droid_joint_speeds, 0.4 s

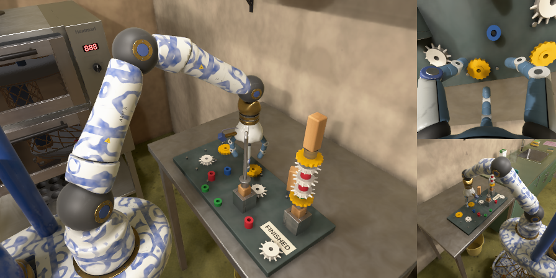R joints -31 36 -33 96 23 56 -61, 543 60 71, 0 1 -100, 64 76 1, 75, tips 0 -45 146, 40 22 146, -39 23 147. Torso joints 571. Base. Camera 94 -488 661, 40 71 -58, 85 -52 -5

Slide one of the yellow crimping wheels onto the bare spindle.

[0.02, 0.10, 0.00, 0.02, 0.09, -0.09, 0.16, 0.47, 0.000, 0.000, 0.000, 0.000, 0.000, 0.000, 0.000, 0.000, 0.000, 0.000, 0.000, 0.000, 0.000]
